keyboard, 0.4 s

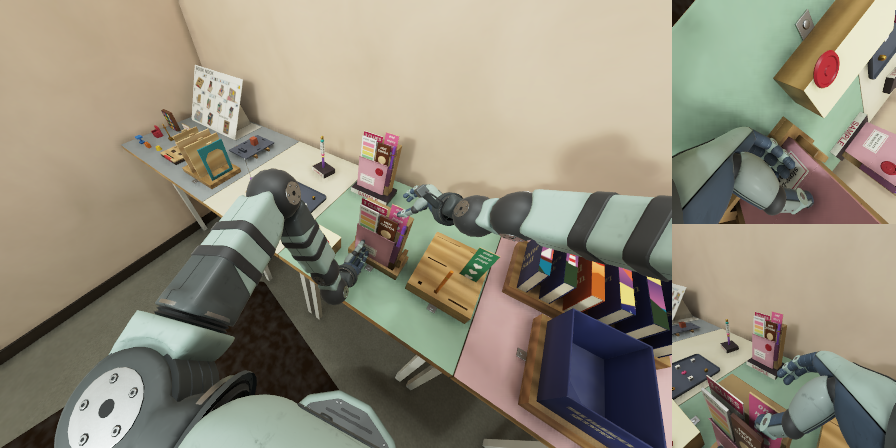R 172 408 422, -57 75 34, 47 -4 88, 50, tips 12 8 104, 20 70 105, 5 71 105, -9 34 55. L 79 607 436, 53 -20 83, -2 -98 -22, 24, tips 12 -8 105, 17 -46 101, 3 -43 101, -10 -51 98. Base. Camera 673, 0 75 66, 100 0 0

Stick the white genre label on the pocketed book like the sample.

L> a3 f6 w4 k2 l3 z4 index 1 0 1
